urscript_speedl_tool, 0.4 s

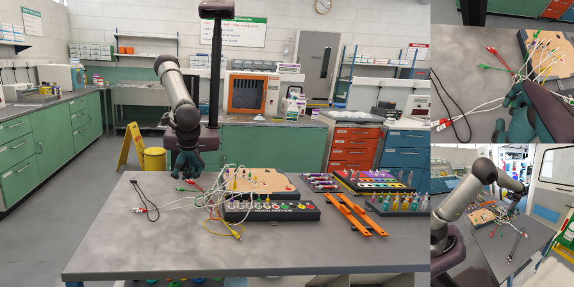R -101 387 795, -36 91 -22, 51 39 77, 12, tips 17 28 106, 17 66 108, 6 43 74, -10 41 66, -21 39 59. Base. Camera 506, 1 30 95, 100 -5 0

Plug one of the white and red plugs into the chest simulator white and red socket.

speedl(in_tool([0.111, -0.044, 0.119, -0.23, 0.27, -1.16]), a=5)
rq_move(223)
set_thumb([0.000, 0.000, 0.000])
set_index([0.000, 0.000, 0.000])
set_middle([0.000, 0.000, 0.000])
set_ring([0.000, 0.000, 0.000])
set_little([0.000, 0.000, 0.000])
set_base([0.000, 0.000, 0.000])
